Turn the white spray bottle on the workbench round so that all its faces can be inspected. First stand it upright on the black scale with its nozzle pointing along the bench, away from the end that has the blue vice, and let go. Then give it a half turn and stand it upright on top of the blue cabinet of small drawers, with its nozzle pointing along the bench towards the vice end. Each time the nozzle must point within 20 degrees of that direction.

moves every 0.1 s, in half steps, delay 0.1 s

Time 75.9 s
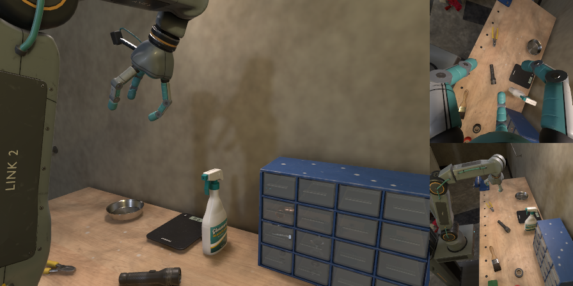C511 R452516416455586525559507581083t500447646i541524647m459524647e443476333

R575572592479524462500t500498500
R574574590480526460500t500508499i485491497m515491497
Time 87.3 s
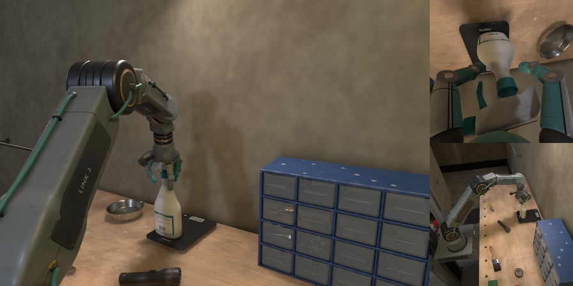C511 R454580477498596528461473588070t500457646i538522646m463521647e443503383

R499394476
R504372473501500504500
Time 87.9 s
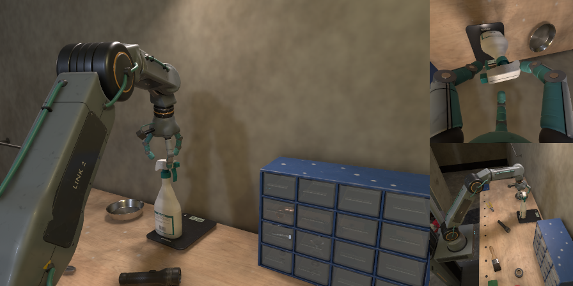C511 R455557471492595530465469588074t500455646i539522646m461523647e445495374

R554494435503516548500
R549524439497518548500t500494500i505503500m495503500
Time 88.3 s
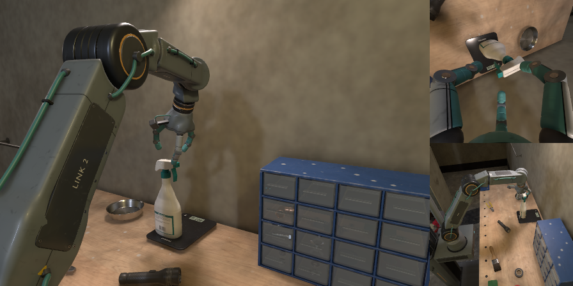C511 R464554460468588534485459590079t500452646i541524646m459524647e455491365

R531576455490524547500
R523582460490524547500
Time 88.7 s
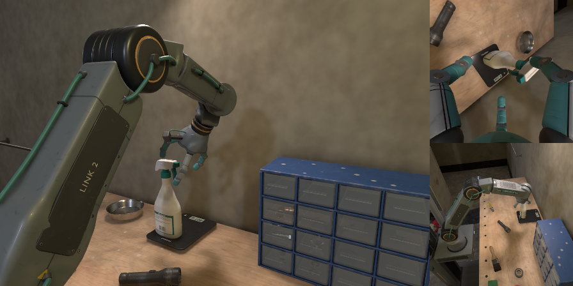C511 R468566453450579535507463593111t500436646i555532646m445532647e463494365

R506582480493526544500
R503578486494528542500
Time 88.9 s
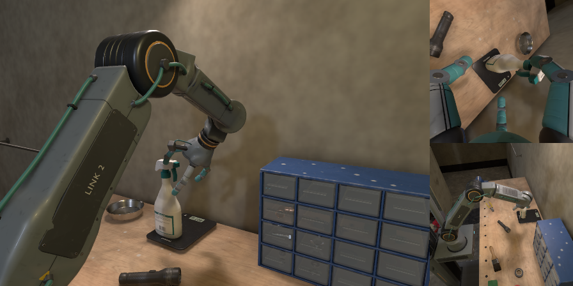C511 R469573451443573538518466592111t500436646i555532646m445532647e466496367

R500574494497528542500
R499570499499532541500
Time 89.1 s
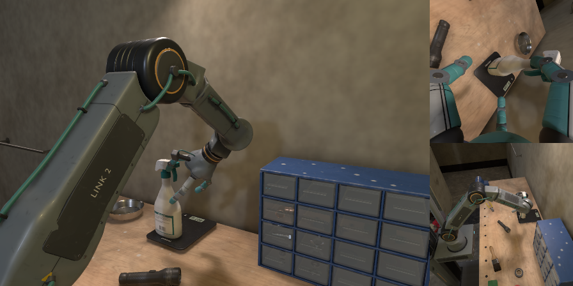C511 R469579450438567541529471591111t500436646i555532646m445532647e470499368

R497564506500532540500
R500560508501534538500
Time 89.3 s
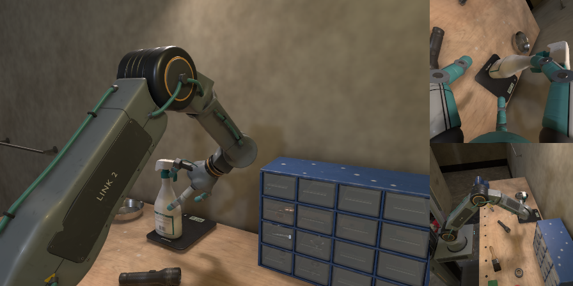C511 R468584451434559546540475588111t500436646i555532646m445532647e473502370

R501554513503536537500
R503550517503538537500
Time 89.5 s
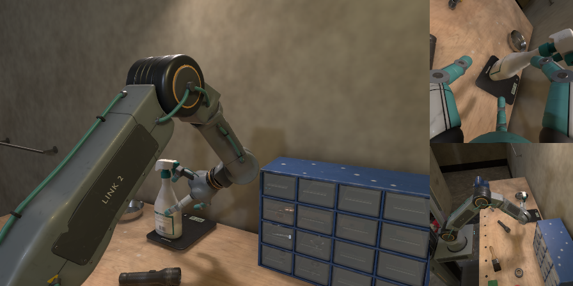C511 R468589452433552553550480584111t500436646i555532646m445532647e476505372

R504544521504538535500
R504540521504538535500
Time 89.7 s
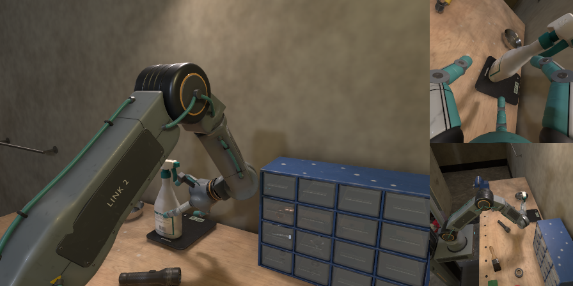C511 R468592453433546558558483580111t500436646i555532646m445532647e477506372

R504534521504538533500
R503526523504536530500
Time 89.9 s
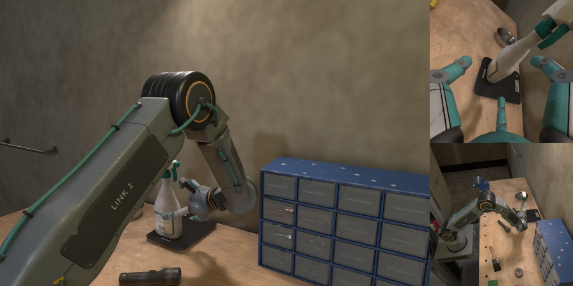C511 R469595455436539566568489573111t500436646i555532646m445532647e479510374

R503518520504530524500
R500512517503522517500
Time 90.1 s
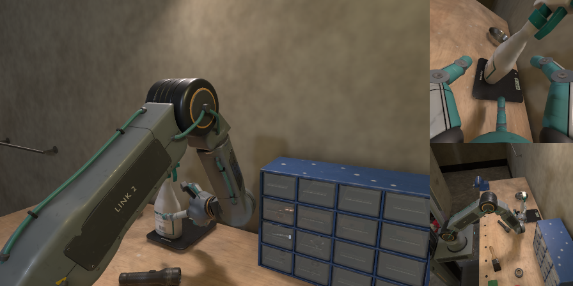C511 R469598458441532574577496564111t500436646i555532646m445532647e480513377

R501506510501514510500
hold
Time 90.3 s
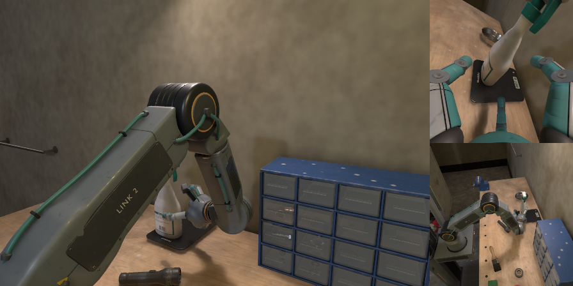C511 R469599459443529577580499560111t500436646i555532646m445532647e480514377

hold
hold
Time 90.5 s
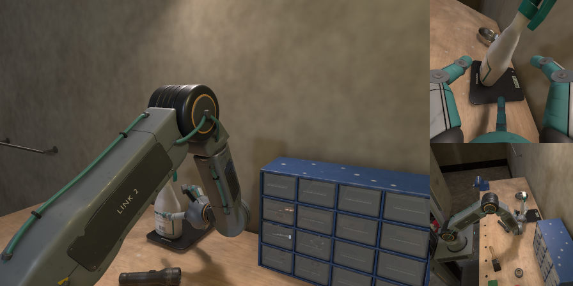C511 R469599460445528579582500557111t500436646i555532646m445532647e480514378

hold
hold
R496510518501488501500
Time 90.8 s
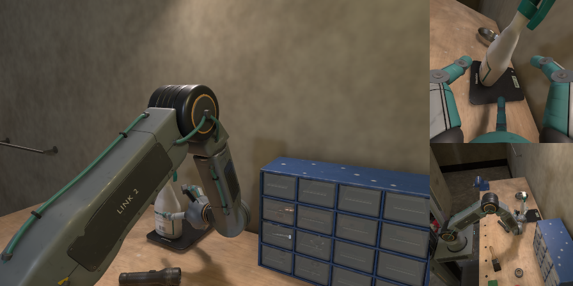C511 R469599460445528579582500557111t500436646i555532646m445532647e480514378

R492524540501476501500
R479540564500466500500
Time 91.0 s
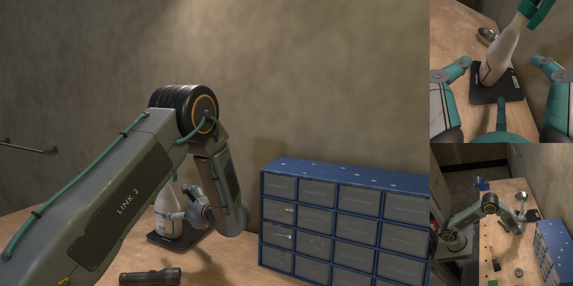C511 R469600461443527577580500559111t500436646i555532646m445532647e481518380

R466548576500462500500
R453546575500466500500
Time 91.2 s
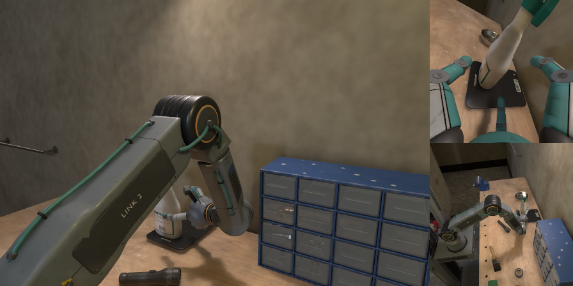C511 R468603465437527573576500565111t500436646i555532646m445532647e481521382

R449540565500474500500
R452530551
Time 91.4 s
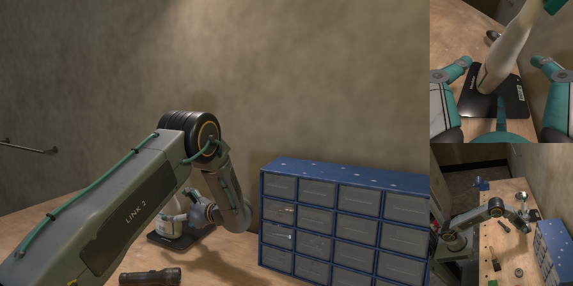C511 R463608473428527564567500574111t500436646i555532646m445532647e480532390

R459520535501492499500
R473510521
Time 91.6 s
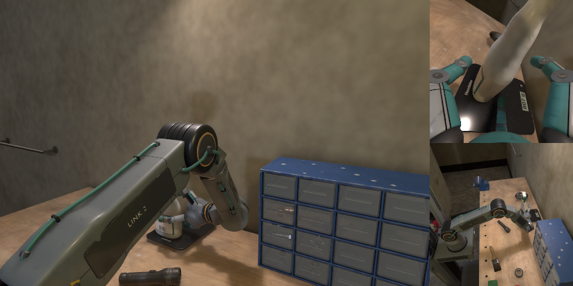C511 R460610476426527562564500577111t500436646i555532646m445532647e479534392

hold
hold
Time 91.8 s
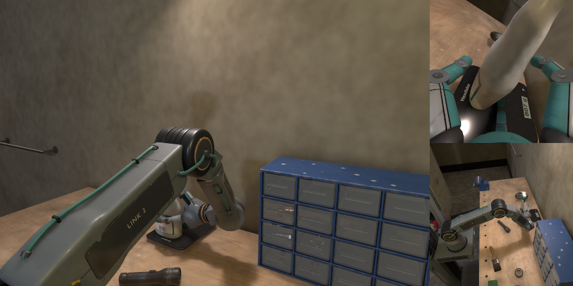C511 R457611479425527561563500578111t500436646i555532646m445532647e477536394

Rt500509500i495497500m504498500
hold
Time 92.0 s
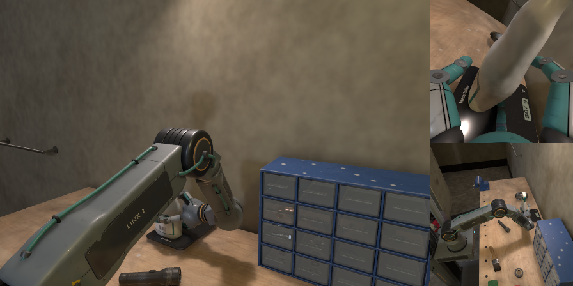C511 R457611479425527561563500578111t500436646i555532646m445532647e477536394

Ri495497500m504497500
Rt500501500i495497500m504497500
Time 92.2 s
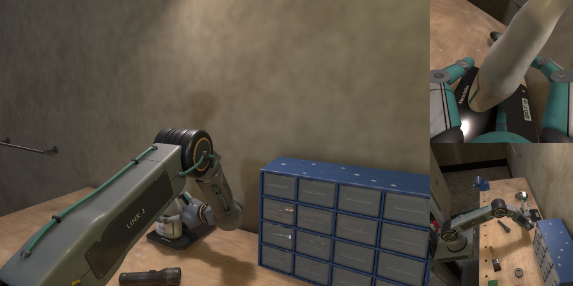C511 R457611479425527561563500578101t500444646i551530646m448530647e477536394

Ri495497500m504497500
Ri495497500m505498500
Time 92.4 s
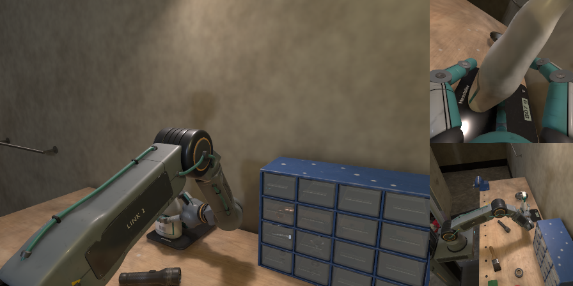C511 R457611479425527561563500578098t500444646i550529646m449529647e477536394

Rt500502500i495497500m505498500
Rt500503500i495497500m505498500
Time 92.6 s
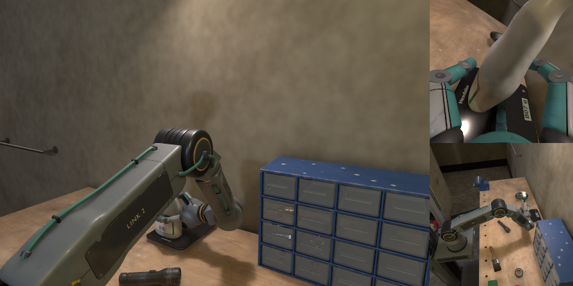C511 R457611479425527561563500578095t500443647i547527646m451528646e477536394

Rt500504500i495497500m504497500
Rt500503500i495497500m504497500
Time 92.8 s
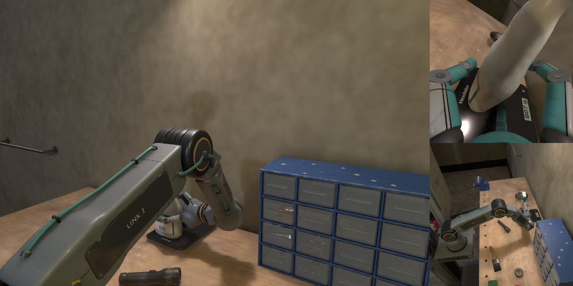C511 R457611479425527561563500578090t500445647i544525646m454527646e477536394

Rt500504500i496498500m504497500
Rt500505500i496498500m504498500
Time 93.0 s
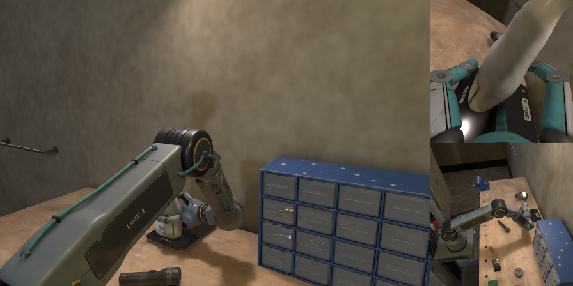C511 R457611479425527561563500578084t500447647i541524646m456525646e477536394

Rt500505500i496498500m504498500
Rt500505500i496498500m504498500
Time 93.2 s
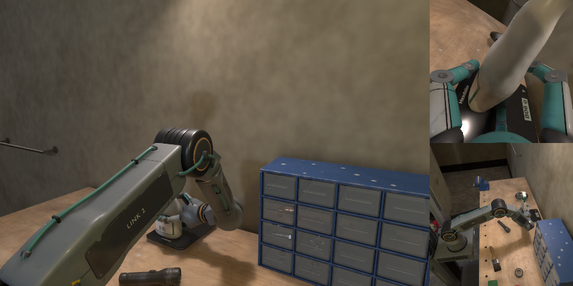C511 R457611479425527561563500578078t500451647i539522646m459524647e477536394

Rt500505500i496498500m504497500
Rt500499500i496497500m504497500
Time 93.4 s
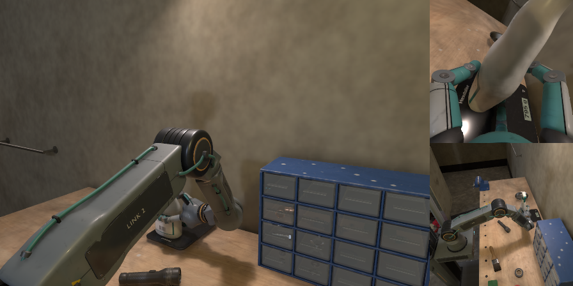C511 R457611479425527561563500578074t500452647i537522646m461523647e477536394

Rt500499500i501500500m504497500
Ri501500500m504497500
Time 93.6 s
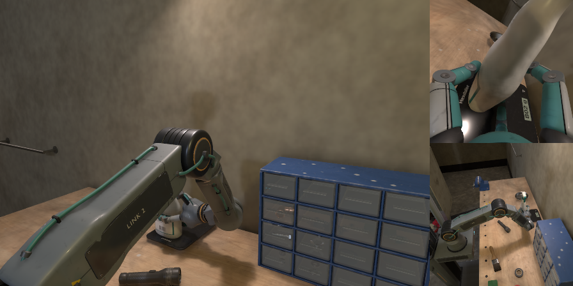C511 R457611479425527561563500578073t500452647i536521647m461523647e477536394

Rm504497500
Rm504497500
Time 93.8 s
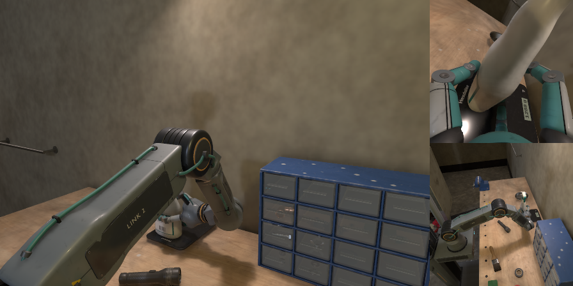C511 R457611479425527561563500578073t500451647i537521647m463522647e477536394

Rm504497500
Rm504497500
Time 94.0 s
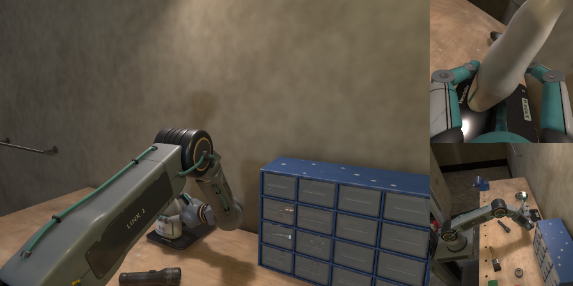C511 R457611479425527561563500578073t500451647i537521647m464521647e477536394

Rm505497500
Rm505496500
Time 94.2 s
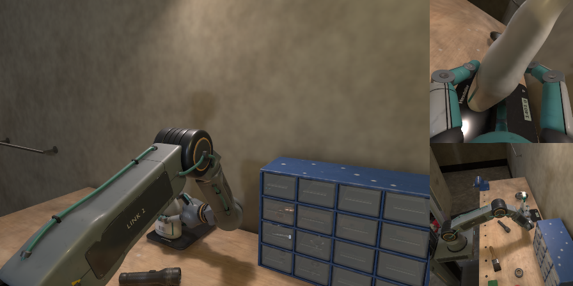C511 R457611479425527561563500578072t500450647i537521647m466521647e477536394

hold
Rm505496499
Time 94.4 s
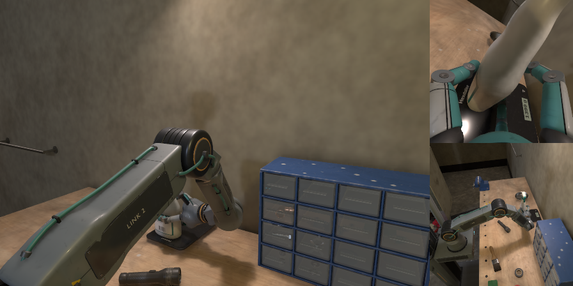C511 R457611479425527561563500578071t500450647i537521647m467520647e477536394

Rt500501500m505496499
Rm505495499
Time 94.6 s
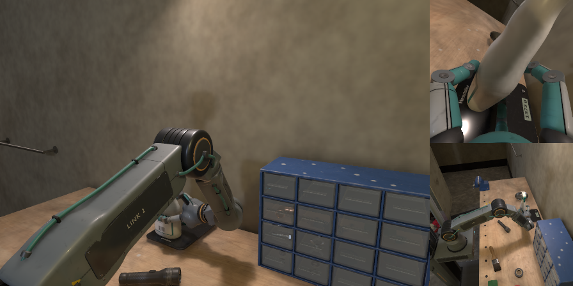C511 R457611479425527561563500578070t500450647i537521647m468520647e477536394

Rt500501500m505496499
Rm505496499
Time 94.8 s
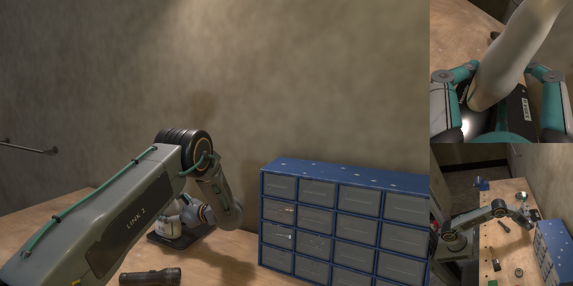C511 R457611479425527561563500578070t500450647i537521647m469519647e477536394

Rt500501500m505496499
hold
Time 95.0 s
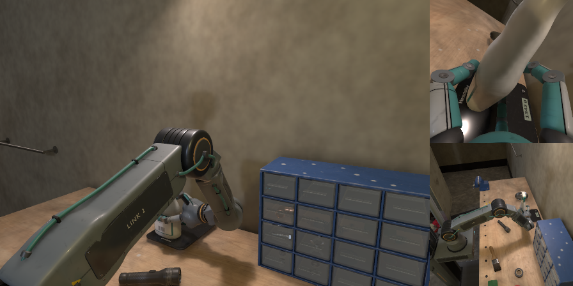C511 R457611479425527561563500578069t500449647i537521647m471519647e477536394

Rt500501500m505495500
Rt500501500
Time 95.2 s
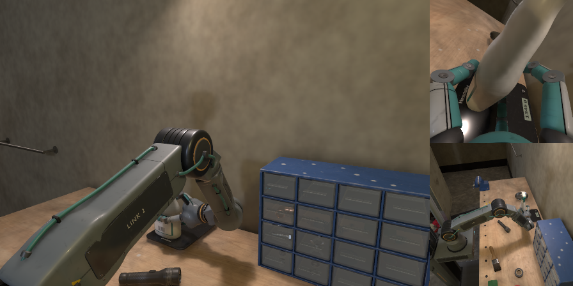C511 R457611479425527561563500578069t500449647i537521647m472518647e477536394

Rm505495499
Rt500501500m506495499
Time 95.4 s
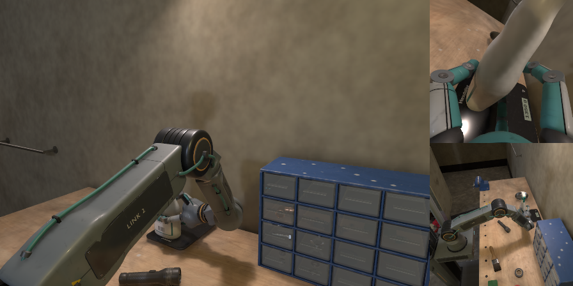C511 R457611479425527561563500578068t500448647i537521647m473518648e477536394

Rt500500499m506495499
Rm506495499
